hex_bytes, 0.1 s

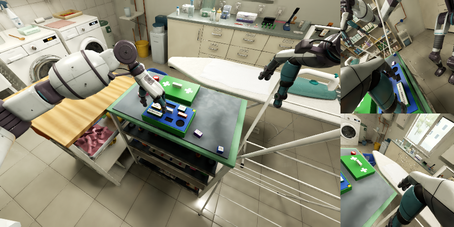R 348 299 367, 0 100 0, 14 0 99, 119, tips 21 -14 152, 30 130 154, 6 130 155. L -75 464 429, 0 100 0, -90 0 43, 54, tips 21 -6 153, 22 -108 154, 9 -54 93. Camera 576, 0 77 64, 100 0 0

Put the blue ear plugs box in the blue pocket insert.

80080080080080080000080080080080080080080080080080D7387EE8028007E0A9F8017C980080082B800800800800
